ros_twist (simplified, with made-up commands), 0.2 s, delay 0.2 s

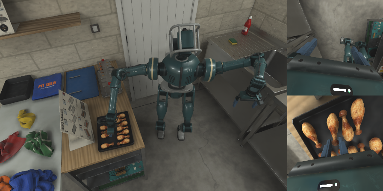R 503 -512 872, 5 -20 -98, -98 -21 0, 24. L 351 411 1099, 0 0 -100, 0 -100 0, 110. Base. Camera 1118 -125 1998, -67 -12 -73, -11 99 -6

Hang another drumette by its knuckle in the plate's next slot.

right_twist: {linear: {x: -0.103, y: -0.099, z: 0.192}, angular: {x: 0.07, y: 0.06, z: 0.14}}
right_gripper: {position: 0.022}
left_twist: {linear: {x: 0.000, y: 0.000, z: 0.000}, angular: {x: 0.00, y: 0.00, z: 0.00}}
left_gripper: {position: 0.110}
cmd_vel: {linear: {x: 0.000, y: 0.000}, angular: {z: 0.00}}
